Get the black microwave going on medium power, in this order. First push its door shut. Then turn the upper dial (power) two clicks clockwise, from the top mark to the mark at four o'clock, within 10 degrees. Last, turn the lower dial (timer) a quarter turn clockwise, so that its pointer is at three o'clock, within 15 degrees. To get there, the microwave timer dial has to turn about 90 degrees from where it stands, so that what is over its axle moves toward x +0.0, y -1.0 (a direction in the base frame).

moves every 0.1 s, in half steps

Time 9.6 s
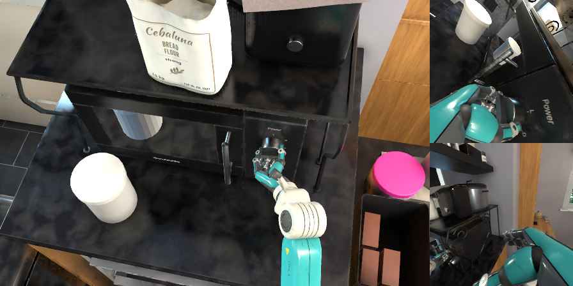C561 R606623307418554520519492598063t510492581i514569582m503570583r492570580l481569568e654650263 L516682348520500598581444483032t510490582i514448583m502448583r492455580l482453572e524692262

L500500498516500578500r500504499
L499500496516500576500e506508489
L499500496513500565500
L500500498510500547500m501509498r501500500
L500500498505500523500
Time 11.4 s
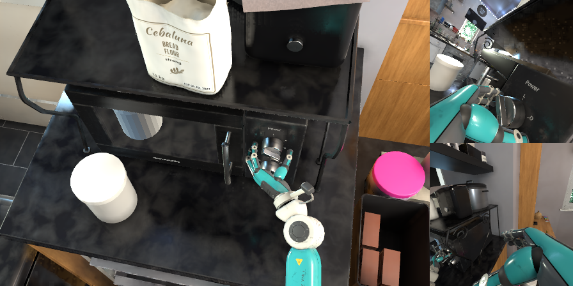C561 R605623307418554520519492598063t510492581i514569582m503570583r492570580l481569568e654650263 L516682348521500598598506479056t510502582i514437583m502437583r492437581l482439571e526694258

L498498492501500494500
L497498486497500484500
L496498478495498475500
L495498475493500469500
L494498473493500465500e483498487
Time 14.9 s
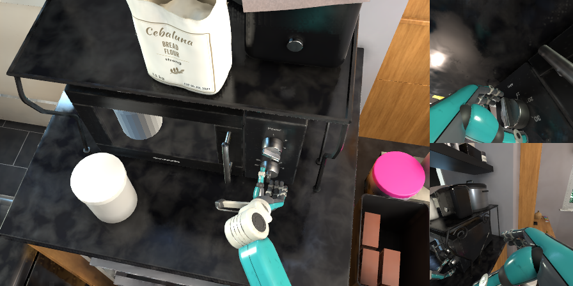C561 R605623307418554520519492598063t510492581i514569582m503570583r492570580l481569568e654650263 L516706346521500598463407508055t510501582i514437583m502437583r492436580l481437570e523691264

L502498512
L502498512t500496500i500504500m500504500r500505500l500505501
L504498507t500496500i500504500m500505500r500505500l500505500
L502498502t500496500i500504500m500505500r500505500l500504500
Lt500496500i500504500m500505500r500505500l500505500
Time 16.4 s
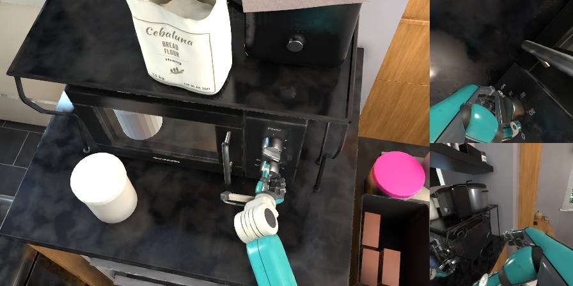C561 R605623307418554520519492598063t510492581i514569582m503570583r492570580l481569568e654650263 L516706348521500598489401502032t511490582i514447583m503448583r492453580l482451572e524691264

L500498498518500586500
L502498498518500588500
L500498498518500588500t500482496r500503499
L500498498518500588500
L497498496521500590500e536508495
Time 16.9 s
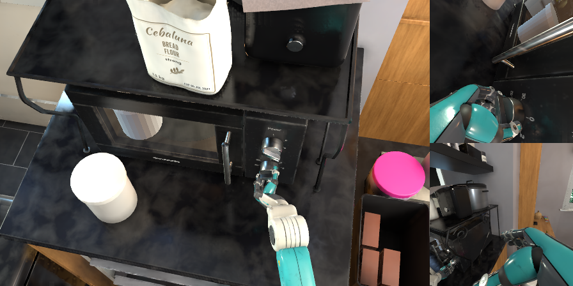C561 R606623307418554520519492598063t510492581i514569582m503570583r492570580l481569568e654650263 L516706348521500598563424487032t511490582i513448583m502448583r491455580l482453572e530695259

L497498496520500586500
L500498498515500570500
L500498498509500551500
L499498496506500529500
hold
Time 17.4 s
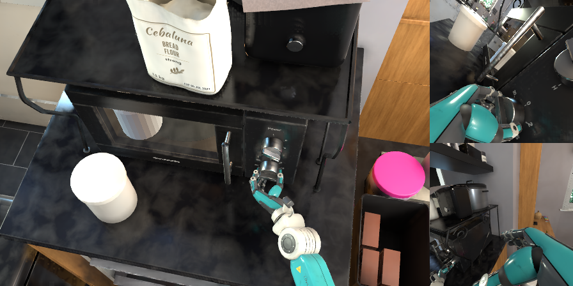C561 R606623307418554520519492598063t510492581i514569582m503570583r492570580l481569568e654650263 L516706348521500598593469480032t510490582i514448583m502448583r491455580l482453572e541695260

hold
hold
L500498498m501507499r501500500
hold
hold
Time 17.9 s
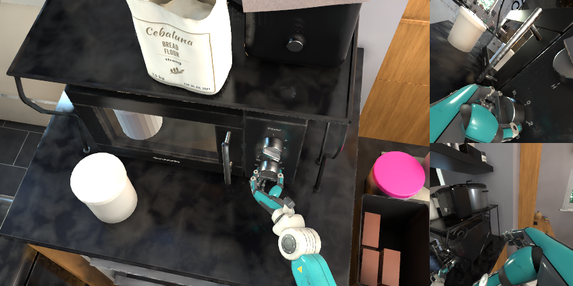C561 R606623307418554520519492598063t510492581i514569582m503570583r492570580l481569568e654650263 L516706348521500598594471480033t510490582i514448583m503448583r492455580l482453572e541695260

hold
hold
hold
hold
hold
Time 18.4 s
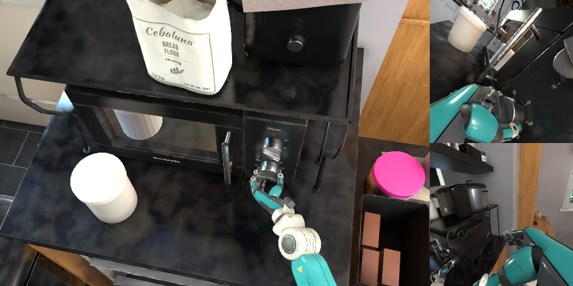C561 R606623307418554520519492598063t510492581i514569582m503570583r492570580l481569568e654650263 L516706348521500598594471480033t510490582i514448583m503448583r492455580l482453572e541695260

hold
hold
hold
hold
hold
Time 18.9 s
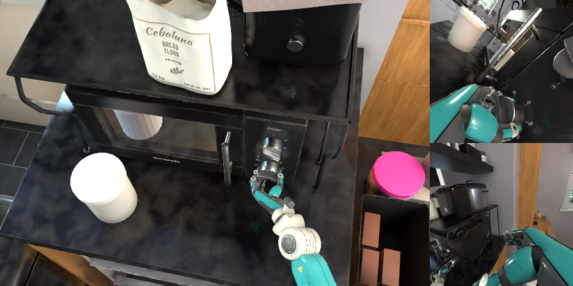C561 R606623307418554520519492598063t510492581i514569582m503570583r492570580l481569568e654650263 L516706348521500598594471480033t510490582i514448583m503448583r492455580l482453572e541695260

hold
hold
hold
hold
hold
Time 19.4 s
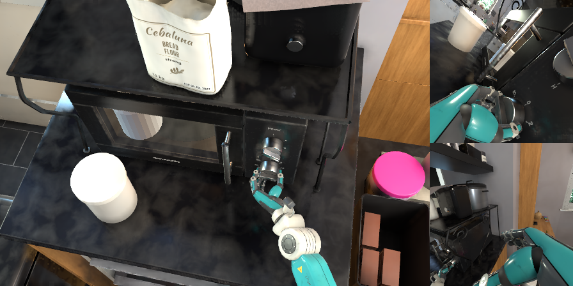C561 R606623307418554520519492598063t510492581i514569582m503570583r492570580l481569568e654650263 L516706348521500598594471480033t510490582i514448583m503448583r492455580l482453572e541695260

hold
Lt500484497i500508499m500506499
Lt500493499i500503499m500503499
Lt500501500i500499500m500499500r500499500l500499500
Lt500503500i500497500m500497500r500497500l500497500
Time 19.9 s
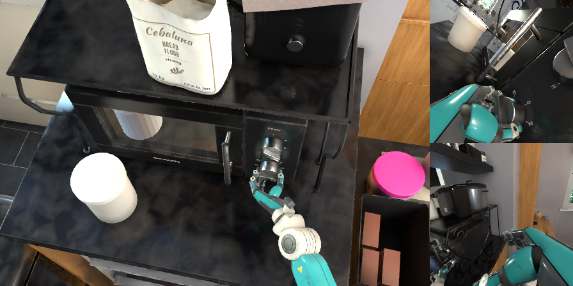C561 R606623307418554520519492598063t510492581i514569582m503570583r492570580l481569568e654650263 L516706348521500598594471480035t511491582i514447582m503447583r492454580l482453572e541695260

Lt500504500i500496500m500495500r500495500l500495500
Lt500514499i500487500m500487499r500481500l500486499
Lt500515499i500485500m500485500r500481501l500484497
Lr500484500l500488496
Lr500492499l500493496
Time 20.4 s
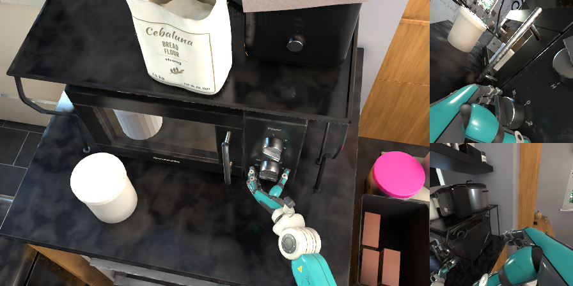C561 R606623307418554520519492598063t510492581i514569582m503570583r492570580l481569568e654650263 L516706348521500598594471480064t510507581i514431582m503431583r492433581l482435570e541695260

hold
hold
hold
L499498496
L498498490
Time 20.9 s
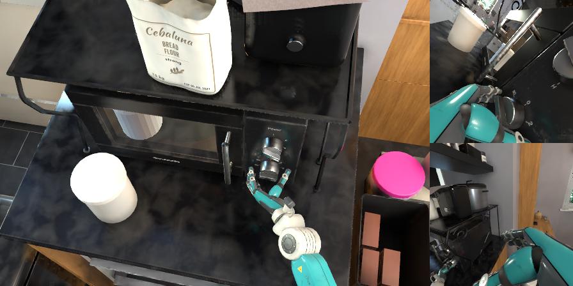C561 R606623307418554520519492598063t510492581i514569582m503570583r492570580l481569568e654650263 L516706348521500598594471480064t510508581i514430582m503430583r492430580l482433569e541695260

L496498480
L491496465498500500500t500499500
L487494450494500501500e467514450
L485484436488498502500e450510435
L485476430480498504500
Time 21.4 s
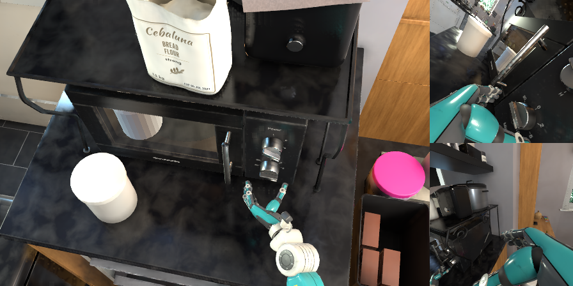C561 R606623307418554520519492598063t510492581i514569582m503570583r492570580l481569568e654650263 L514705340521503598594471481064t511507581i514430582m503430583r492430580l482433569e534698249

L485470430475500505500
L488470433471502506500
L491474447477502505500
L494480462482500504500
L498488480
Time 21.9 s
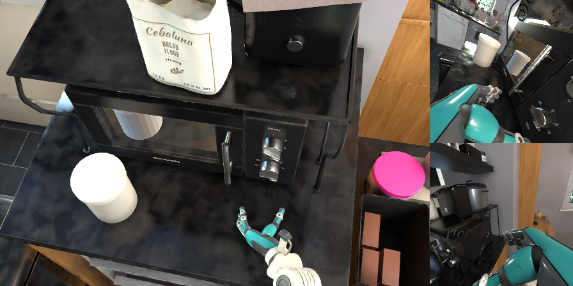C561 R605623307418554520519492598063t510492581i514569582m503570583r492570580l481569568e654650263 L511699323520526594595472488064t510507581i514430582m503430583r492430580l482432568e522695236

hold
L500498498500500500500
hold
hold
hold
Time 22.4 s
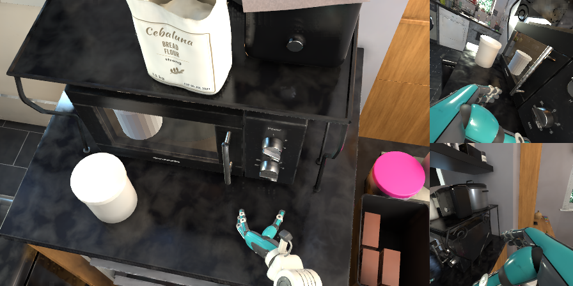C561 R605623307418554520519492598063t510492581i514569582m503570583r492570580l481569568e654650263 L511698323520528594595472488064t510507581i514430582m503430583r492430580l482432568e522695236

hold
L500500498
L498500498
hold
hold
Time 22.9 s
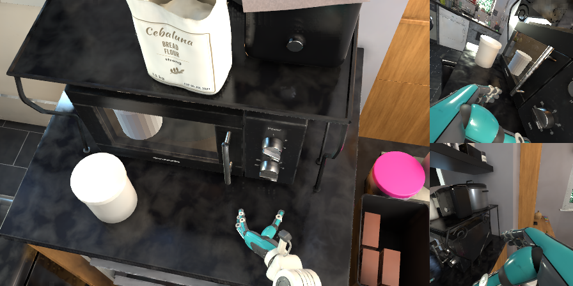C561 R605623307418554520519492598063t510492581i514569582m503570583r492570580l481569568e654650263 L510699323520528594595472488064t510507581i514430582m503430583r492430580l482432568e522695236

hold
hold
hold
hold
hold
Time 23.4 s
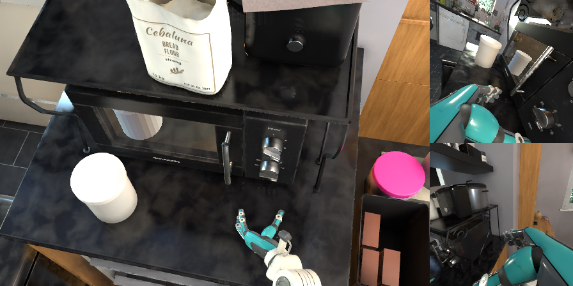C561 R605623307418554520519492598063t510492581i514569582m503570583r492570580l481569568e654650263 L510699323520528594595472488064t510507581i514430582m503430583r492430580l482432568e522695236

hold
hold
hold
hold
hold
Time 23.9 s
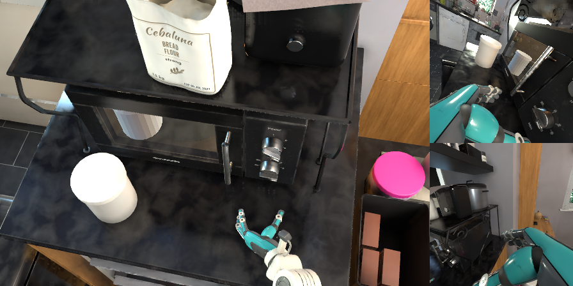C561 R605623307418554520519492598063t510492581i514569582m503570583r492570580l481569568e654650263 L510699323520528594595472488064t510507581i514430582m503430583r492430580l482432568e522695236

hold
hold
hold
hold
hold
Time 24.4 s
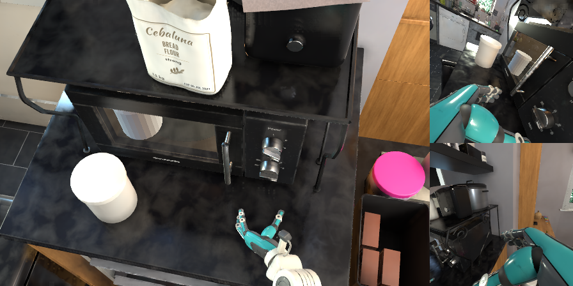C561 R605623307418554520519492598063t510492581i514569582m503570583r492570580l481569568e654650263 L510699323520528594595472488064t511507581i514430582m503430583r492430580l482432568e522695236

hold
hold
hold
hold
hold
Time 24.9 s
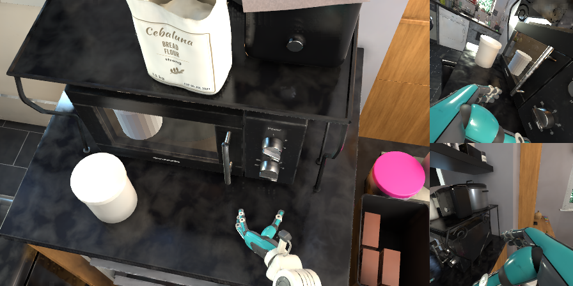C561 R605623307418554520519492598063t510492581i514569582m503570583r492570580l481569568e654650263 L510699323520528594595472488064t510507581i514430582m503430583r492430580l482432568e522695236

hold
hold
hold
hold
hold
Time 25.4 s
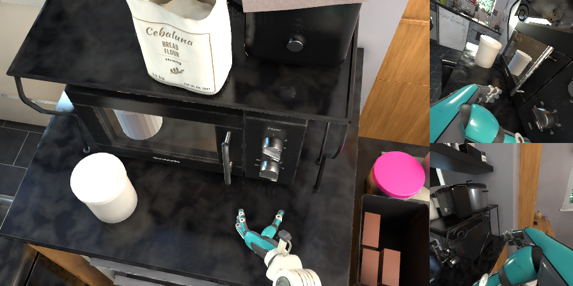C561 R605623307418554520519492598063t510492581i514569582m503570583r492570580l481569568e654650263 L510699323520528594595472488064t510507581i514430582m503430583r492430580l482432568e522695236

hold
hold
hold
hold
hold
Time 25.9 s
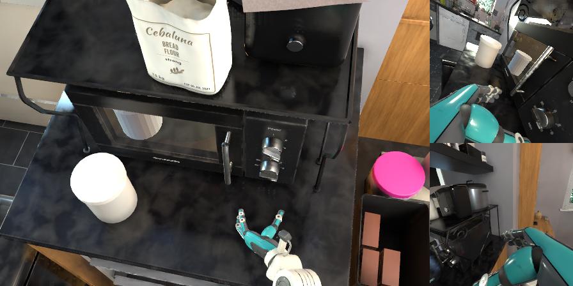C561 R605623307418554520519492598063t510492581i514569582m503570583r492570580l481569568e654650263 L510699323520528594595472488064t510507581i514430582m503430583r492430580l482432568e522695236

hold
hold
hold
hold
hold
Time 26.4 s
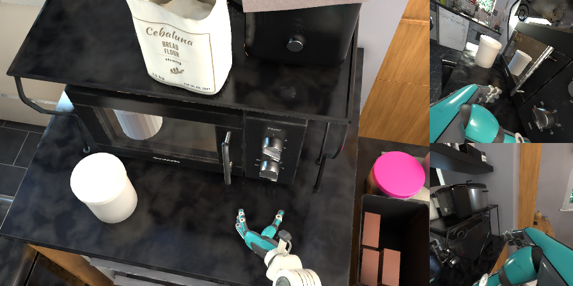C561 R605623307418554520519492598063t510492581i514569582m503570583r492570580l481569568e654650263 L510699323520528594595472488064t510507581i514430582m503430583r492430580l482432568e522695236

done
